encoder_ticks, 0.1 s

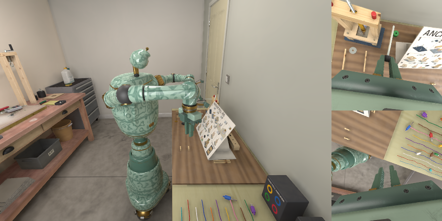R joints 118 26 -112 61 -102 110 -71, 586 -231 353, 0 0 -100, 91 -41 0, 17. L joints 126 102 -116 135 -147 98 -150, 372 460 265, 46 20 -87, 42 -91 1, 14. Torso joints 381. Base. Camera 858 -812 765, -52 75 -41, 83 55 -5
3396,2347,770,2740,889,3302,1242,17,3486,3213,725,3581,381,3158,337,14,381,0,0,2048

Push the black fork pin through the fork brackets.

3396,2346,770,2740,889,3302,1242,17,3325,3296,801,3534,413,3007,296,0,380,0,0,2048
